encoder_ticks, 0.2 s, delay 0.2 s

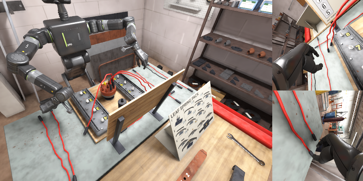R joints 89 35 -117 68 82 -112 107, 431 -379 50, -63 -2 -78, 3 -100 0, 17, tips 15 24 124, 15 69 125, 7 44 74, -10 41 66, -21 39 59. L joints 104 44 -102 87 64 -73 55, 600 290 211, -4 17 -99, -98 -18 0, 17, tips 16 -25 124, 15 -69 125, 6 -44 74, -10 -41 65, -21 -40 59. Torso joints 326. Base. Camera 1202 -326 764, -53 50 -68, 66 75 5
3058,2444,717,2822,2982,773,3264,17,15,24,124,15,69,125,7,44,74,-10,41,66,-21,39,59,3232,2552,887,3034,2774,1221,2670,17,16,-25,124,15,-69,125,6,-44,74,-10,-41,65,-21,-40,59,326,0,0,2048

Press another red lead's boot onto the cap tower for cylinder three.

3098,2485,659,2932,3026,792,3324,17,15,24,124,15,69,125,6,44,73,-10,41,65,-21,40,59,3233,2551,887,3033,2775,1220,2668,16,15,-25,124,15,-68,125,6,-44,73,-10,-41,65,-22,-40,60,324,0,0,2048
